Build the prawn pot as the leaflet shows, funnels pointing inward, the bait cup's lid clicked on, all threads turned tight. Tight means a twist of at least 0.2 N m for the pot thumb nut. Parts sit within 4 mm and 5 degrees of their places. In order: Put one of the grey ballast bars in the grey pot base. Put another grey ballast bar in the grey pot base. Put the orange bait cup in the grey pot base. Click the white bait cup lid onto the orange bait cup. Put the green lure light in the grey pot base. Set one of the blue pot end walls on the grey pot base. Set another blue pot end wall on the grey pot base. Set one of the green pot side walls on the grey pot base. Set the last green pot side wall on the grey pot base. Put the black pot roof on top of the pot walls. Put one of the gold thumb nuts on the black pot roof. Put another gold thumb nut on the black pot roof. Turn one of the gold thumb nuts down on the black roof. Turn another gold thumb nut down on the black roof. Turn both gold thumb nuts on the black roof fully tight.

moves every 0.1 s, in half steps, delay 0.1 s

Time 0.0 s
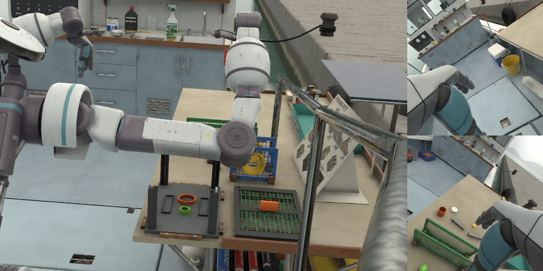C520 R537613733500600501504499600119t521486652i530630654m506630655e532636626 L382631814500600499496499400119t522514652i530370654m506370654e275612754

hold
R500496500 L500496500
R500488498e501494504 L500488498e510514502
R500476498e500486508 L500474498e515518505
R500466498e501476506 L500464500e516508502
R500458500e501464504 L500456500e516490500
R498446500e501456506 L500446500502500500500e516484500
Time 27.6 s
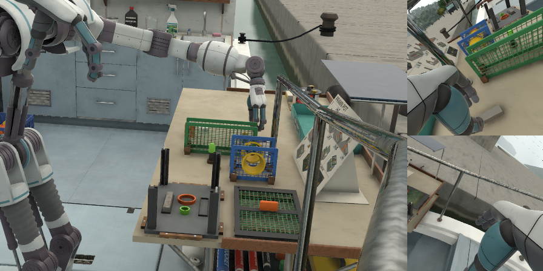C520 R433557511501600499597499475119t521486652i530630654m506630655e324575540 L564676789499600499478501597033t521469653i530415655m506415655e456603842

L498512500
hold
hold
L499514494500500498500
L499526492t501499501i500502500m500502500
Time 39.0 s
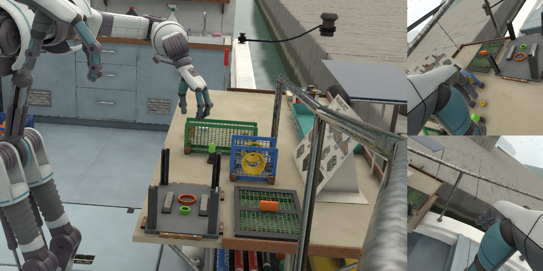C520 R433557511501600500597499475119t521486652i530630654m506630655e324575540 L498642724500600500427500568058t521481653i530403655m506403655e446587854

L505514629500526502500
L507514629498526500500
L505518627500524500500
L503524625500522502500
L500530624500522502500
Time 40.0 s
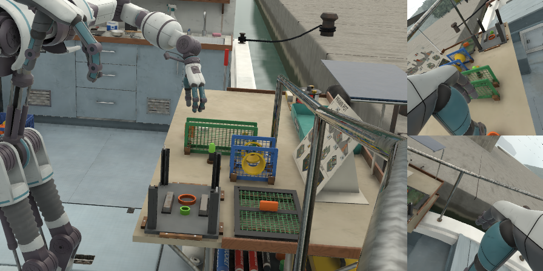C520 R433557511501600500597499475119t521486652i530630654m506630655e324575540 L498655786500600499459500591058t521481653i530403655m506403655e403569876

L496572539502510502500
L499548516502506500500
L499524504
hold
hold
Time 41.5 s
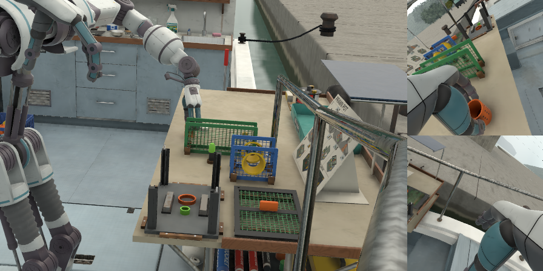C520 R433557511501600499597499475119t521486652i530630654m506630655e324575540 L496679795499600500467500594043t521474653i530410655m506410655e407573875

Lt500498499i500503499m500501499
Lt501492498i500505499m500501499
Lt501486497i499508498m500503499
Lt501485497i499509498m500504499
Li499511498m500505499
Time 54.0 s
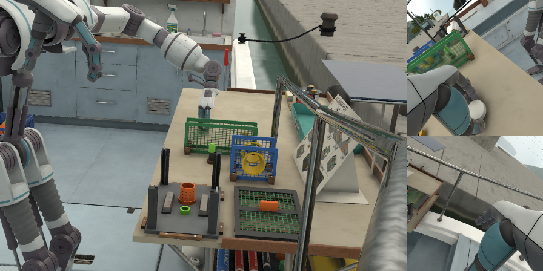C520 R433557511501600500597499475119t521486652i530630654m506630655e324574540 L511687816500600499505501600038t521471653i530412655m506413654e421583869

hold
L496476488
L493450473
L487422447
L481412424
L481406408
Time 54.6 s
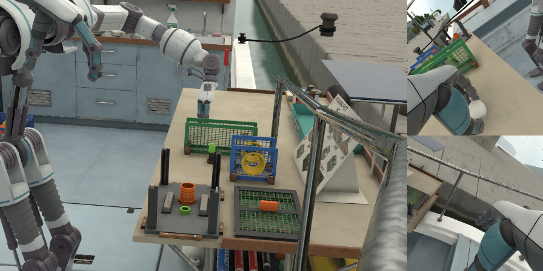C520 R433557511501600499597499475119t521486652i530630654m506630655e324574540 L509676809500600500505500600038t521472653i530412655m506414654e419580871

L480412402498500500500
L481418396
L482426393496500501500
L483434385e527500489
L484442381
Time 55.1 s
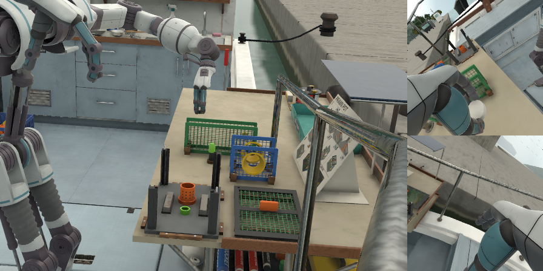C520 R433557511501600499597499475119t521486652i530630654m506630655e324574540 L505655784500600499505501600038t521472653i530412655m506414654e418577871

L485450371
L486458365496502501500
L488478370
L490486368e576520455
L492496367
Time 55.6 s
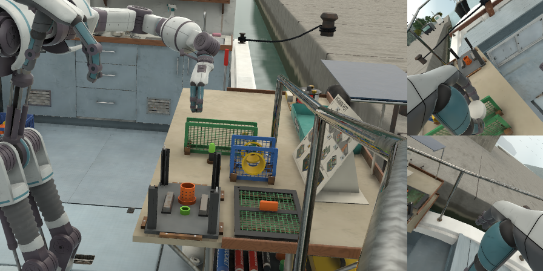C520 R433557511501600499597499475119t521486652i530630654m506630655e324574540 L501646752499600498506502600038t521472653i530412655m506414654e431581865

L492502367
L492510367
L494514367
L494522367e582528419
L494526367e581524414
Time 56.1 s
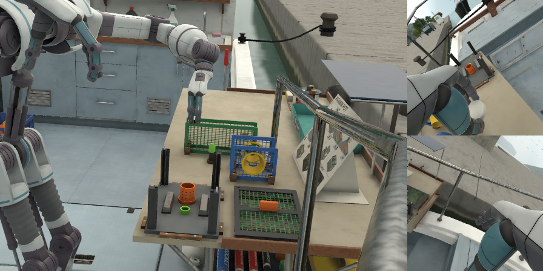C520 R433557511501600499597499475119t521486652i530630654m506630655e324575540 L500647719499600498506502600038t521472653i530412655m506414654e452588849

L496526369
L496530369
L496530369
L495532371e559528393
L495532371e555524390
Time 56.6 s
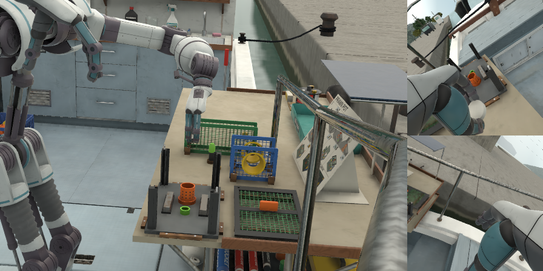C520 R433557511501600499597499475119t521486652i530630654m506630655e324575540 L499653689499600498506502600038t521472653i530412655m506414654e472596825

L497530371e550524386
L496534369e543528383
L497534371e537528382
L497530371e529524382
L496532377e521524385
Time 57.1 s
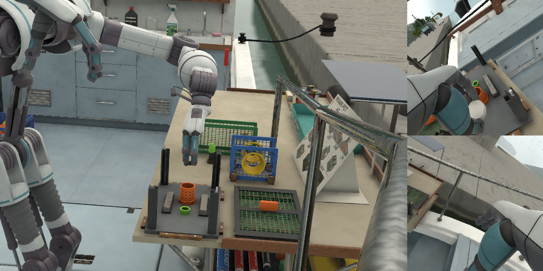C520 R433557511501600499597499475119t521486652i530630654m506630655e324575540 L498661653499600498506502600038t521472653i530412655m506414654e484601796

L495528399
L496524428
L500516464
hold
hold
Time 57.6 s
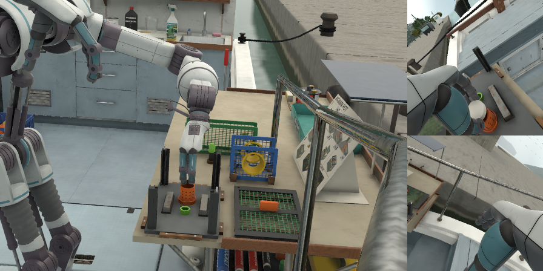C520 R433558510501600500597499475119t521486652i530630654m506630655e324575540 L497667634499600498506502600038t521472653i530412655m506414654e488606774

hold
hold
L500504498
L500508498500500498500
L500512500
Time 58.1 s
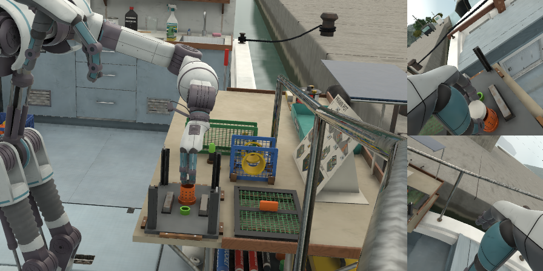C520 R433557511501600500597499475119t521486652i530630654m506630655e324575540 L497667634499600497506503600038t521472653i530412655m506414654e488606775

L500510500500500498500
L500510500
L500510500
L500512500
L500512500
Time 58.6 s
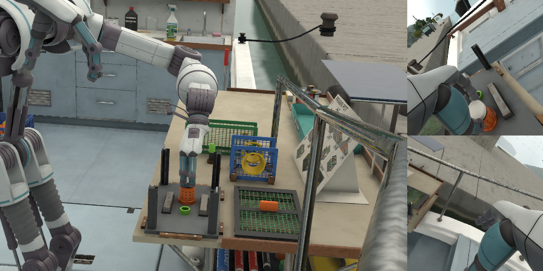C520 R433557511501600499597499475119t521486652i530630654m506630655e324575540 L497670634500600497506503600038t521472653i530412655m506414654e487608774

L500514500
L500514500
L498514500
L500518500
L500524502
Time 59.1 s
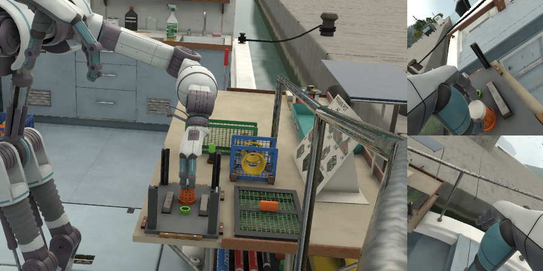C520 R433557511501600499597499475119t521486652i530630654m506630655e324575540 L497671634501600497506503600038t521472653i530413655m506414654e487609774

L500528502
L500530502
R504502497 L504502497500500500500
L502502500
hold
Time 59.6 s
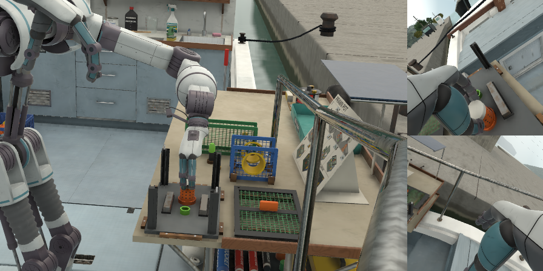C520 R432557511501600499597499475119t521486652i530630654m506630655e324575540 L497672634501600497505503600038t520472653i530413654m506414654e487609774

hold
hold
hold
L500500500
hold
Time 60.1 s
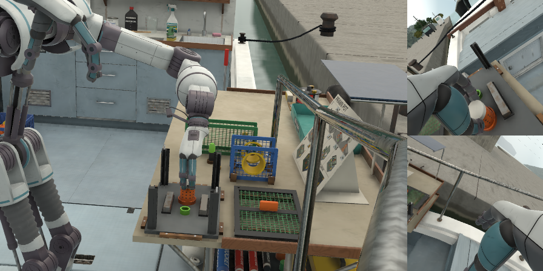C520 R433557511501600499597499475119t521486652i530630654m506630655e324575540 L497672634501600497505503600038t521472653i531413654m506414654e487609774

hold
hold
hold
L500502500t503475494i499517496m501507498
Lt501489498i500507499m500503499
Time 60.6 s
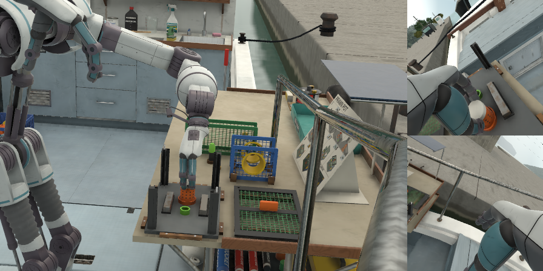C520 R433557511501600499597499475119t521486652i530630654m506630655e324575540 L497671634501600497505503600038t521472653i531413654m506414654e487609774

Lt500501500i500499500m499500500
Lm500499500
Lt500501500
Li500499500m500499500
Lt500502500i500498500m500498500
Lt500506500i500494500m500493500
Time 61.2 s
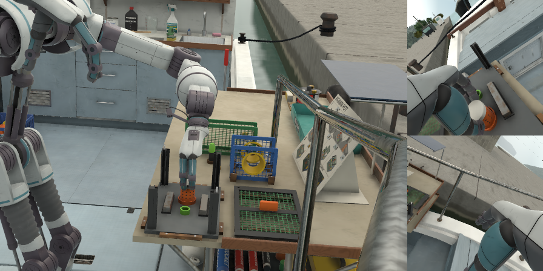C520 R433557511501600500597499475119t521486652i530630654m506630655e324575540 L497671634501600497505503600042t520474653i531411655m506412654e487609774

Lt501506500i499494500m500493500
Lt501504500i499497500
L500498500t501498500i499502500m500501500
L501482504500498500500t500494500i500505500m500505500
L500460510502496500500i500505500
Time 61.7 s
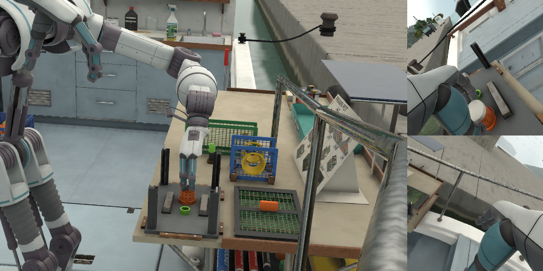C520 R433557511501600500597499475119t521486652i530630654m506630655e324575540 L497672634501600497505503600053t521479653i530405655m505405654e487609774

L501448542500484500500t500496500i500505500m500505500
L503450581500472500500t500497500i500505500m500504500
L507460614500456502500t500497500e481476619
L507466627500448502500t500497500e472480624
L510474630500438502500t500497500i500503500m500501500e462490624
